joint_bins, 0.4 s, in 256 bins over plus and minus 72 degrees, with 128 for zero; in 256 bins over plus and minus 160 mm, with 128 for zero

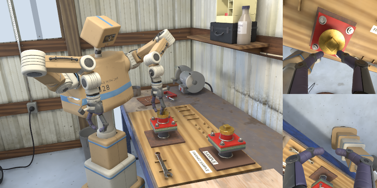R joints 136 47 -121 131 -74 25 -10, 301 -306 241, 0 1 -100, -100 0 0, 24, tips 0 -21 130, 0 20 130. L joints 122 9 -116 112 -60 22 -8, 335 119 192, 0 1 -100, 95 -32 0, 32, tips 0 25 146, 0 -23 147. Torso joints 580. Base. Camera 1109 -952 740, -61 73 -32, 78 62 -7

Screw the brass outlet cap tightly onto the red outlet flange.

128 128 128 128 128 128 128 50 128 128 128 128 128 128 128 133 125 127 127 128 121 64 128 128 128 128 128 128 128 128 128 128
